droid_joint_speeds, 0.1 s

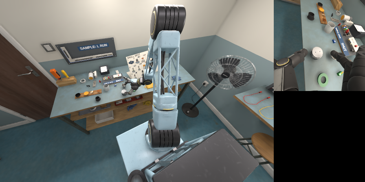R joints 24 36 4 133 -85 -46 82, 614 7 111, 45 62 -64, 89 -35 29, 76, tips 0 -51 176, 30 123 159, 0 48 178, -30 123 159. Torso joints 563. Base. Camera 8 171 857, 55 -27 -79, -43 -90 0

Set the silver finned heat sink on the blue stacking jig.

[0.02, 0.10, 0.06, 0.03, 0.23, 0.01, 0.68, 0.50, 0.000, 0.000, 0.000, 0.000, 0.000, 0.000, 0.000, 0.000, 0.000, 0.000, 0.000, 0.000, 0.000, 0.000, 0.000, 0.00]
